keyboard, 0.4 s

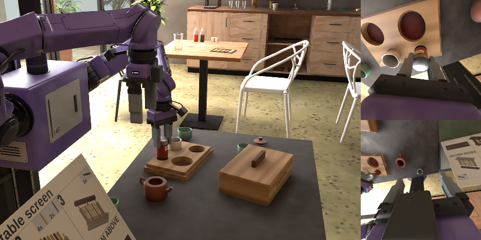R -87 330 927, 0 100 0, -25 0 -97, 94. L -59 566 1272, 0 100 0, -75 0 -66, 38. Base. Camera 657, 0 36 93, 100 -1 0

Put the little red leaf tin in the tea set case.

L> f28 w1 x10
